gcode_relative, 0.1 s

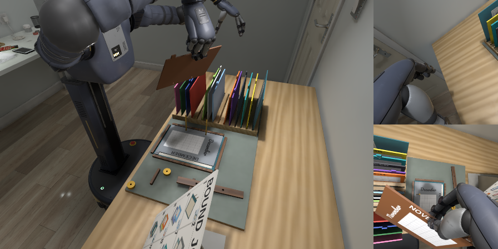R 474 -123 324, -36 26 -90, 74 -51 -45, 0, tips 15 40 124, 21 53 126, 6 52 125, -10 40 60, -19 35 59. L 514 325 249, 0 0 -100, -100 0 0, 96, tips 15 12 123, 21 -106 124, 4 -106 125, -12 -107 122, -28 -104 102. Base. Camera 634 -723 578, -23 72 -65, 96 29 -2

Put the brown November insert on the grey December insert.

T1 G91 G1 X0.2 Y-14.5 Z-3.5 A1.4 B2.3 C-3.1 S0.0
